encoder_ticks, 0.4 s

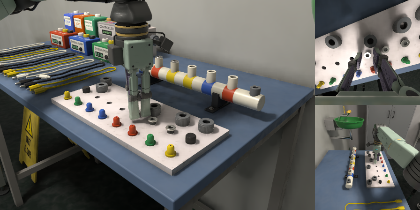R joints -39 105 80 120 72 91 -65, 595 -163 837, 0 0 -100, -31 -95 0, 30. Torso joints 551. Base. Camera 252 -593 1099, 62 66 -43, 72 -69 -2
1605,3240,2960,3419,2870,3079,1309,30,551,0,0,2048

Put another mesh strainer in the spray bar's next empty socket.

1605,3240,2960,3419,2870,3079,1309,15,551,0,0,2048
